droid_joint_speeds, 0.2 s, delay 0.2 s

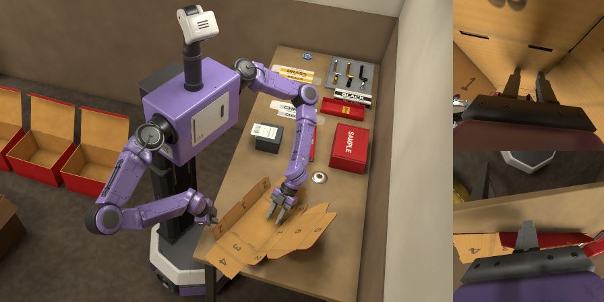R joints 61 72 67 140 -132 -51 66, 268 -138 43, 17 39 -90, -54 80 25, 0. L joints 61 44 83 100 -81 -44 -30, 431 44 20, 1 -58 -81, 100 2 0, 33. Torso joints 826. Base. Camera 871 -800 1440, -43 52 -74, 75 66 2

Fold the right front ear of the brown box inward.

[0.32, -0.16, -0.03, -0.34, 0.80, 0.17, -0.31, 1.00, 0.00, 0.00, 0.00, 0.01, -0.01, 0.00, 0.02, 0.64, 0.000, 0.000, 0.000, 0.00]
